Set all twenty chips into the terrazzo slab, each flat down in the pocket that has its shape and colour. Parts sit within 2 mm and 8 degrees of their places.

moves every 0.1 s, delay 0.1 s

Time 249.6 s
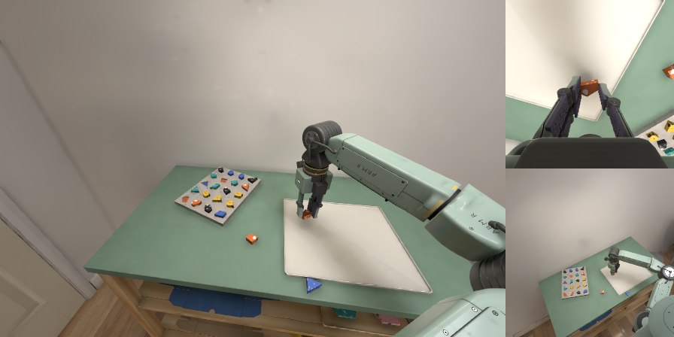C533 R543603350500600500403500474030e587555270

R447501514500485500500
R447501514501485500500
R447500514501485501500
R446499514500485501500
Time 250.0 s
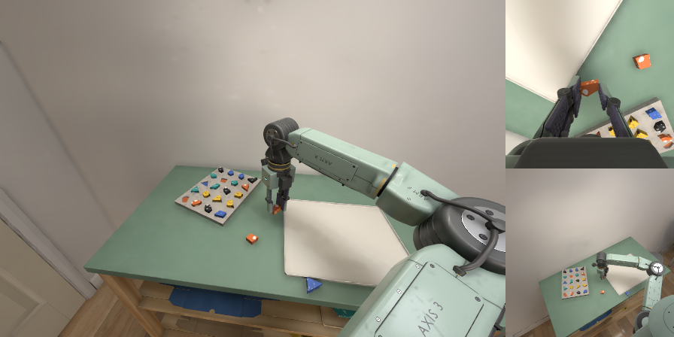C533 R519603356501600500412501453030e579554286

R446500514500485500500
R446500514500485500500
R447500514501485501500
R448500514501486501500
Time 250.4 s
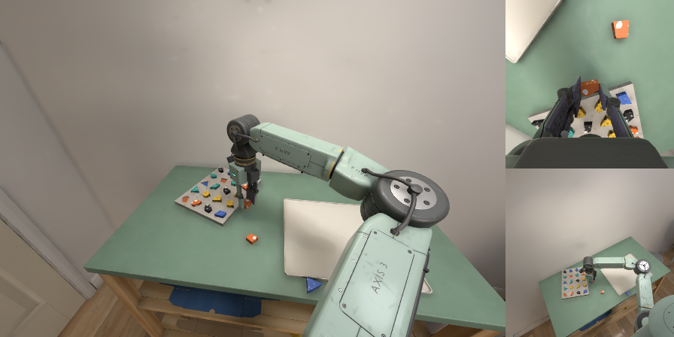C533 R496603362501600499425500434030e565553303

R447500514501485500500
R446500514500485500500
R447500514501485501500
R448500514501485501500
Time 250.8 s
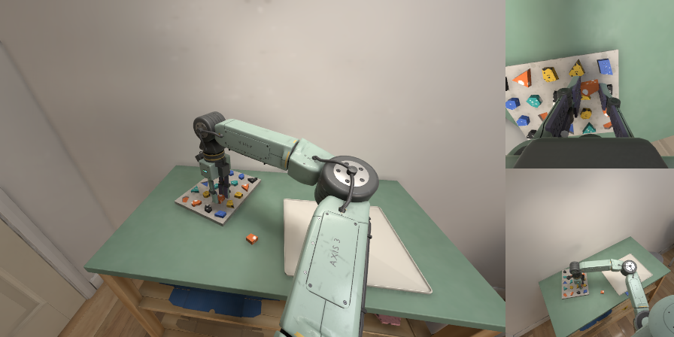C533 R472603368501600499441499419030e548554316

R447501514501485500500
R448503514501486500500
R452506513501486501500
R462510510501488501500
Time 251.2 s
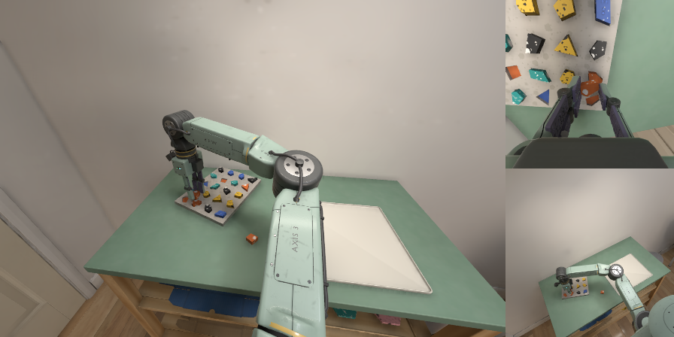C533 R449604374501600499461500408030e526555325

R474513507501491500500
R486511504500495500500
R496507502
R500504501
